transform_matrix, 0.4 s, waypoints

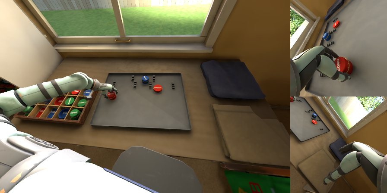R 298 -363 342, -1 0 -100, 92 39 -1, 81, tips 13 -10 103, 18 89 104, 3 90 105. L 419 372 32, 0 0 -100, -74 67 0, 36, tips 13 -5 105, 13 -71 105, 5 -37 62. Camera 159 26 543, 50 22 -84, 32 -95 -6
right matrix: -0.385 0.923 -0.007 0.298 0.923 0.385 -0.002 -0.363 0.001 -0.007 -1.000 0.342; gripper: 0.081; thumb: 0.013 -0.010 0.103; index: 0.018 0.089 0.104; middle: 0.003 0.090 0.105
left matrix: -0.675 -0.738 -0.004 0.419 -0.738 0.675 -0.002 0.372 0.004 0.001 -1.000 0.032; gripper: 0.036; thumb: 0.013 -0.005 0.105; index: 0.013 -0.071 0.105; middle: 0.005 -0.037 0.062

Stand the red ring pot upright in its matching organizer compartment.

right matrix: -0.386 0.923 -0.007 0.298 0.923 0.386 -0.001 -0.363 0.002 -0.007 -1.000 0.342
left matrix: -0.675 -0.738 -0.004 0.419 -0.738 0.675 -0.001 0.372 0.004 0.002 -1.000 0.032; gripper: 0.030; thumb: 0.013 -0.008 0.105; index: 0.013 -0.063 0.105
